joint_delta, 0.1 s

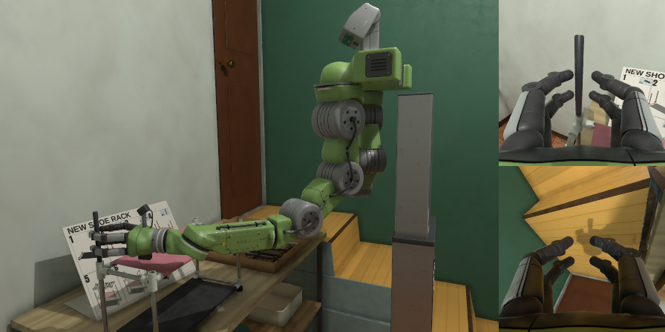R joints 62 -21 55 78 150 99 15, 313 -627 945, 24 -45 -86, 33 87 -36, 24, tips 18 -20 146, 18 20 146, -18 20 146, -18 -21 147. L joints 55 -2 44 52 97 -42 17, 573 640 1078, 95 33 2, 33 -95 0, 26, tips 18 21 146, 18 -21 146, -18 -21 146, -18 20 146. Torso joints 769. Base. Camera -182 1253 1373, 46 -88 -14, -89 -46 -3

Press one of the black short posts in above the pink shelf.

R499500500500500500501501t500500500i500500500m500500500r500500500 L509484505511500489501505t500502500i500497500m500497500r500503500 B500500500
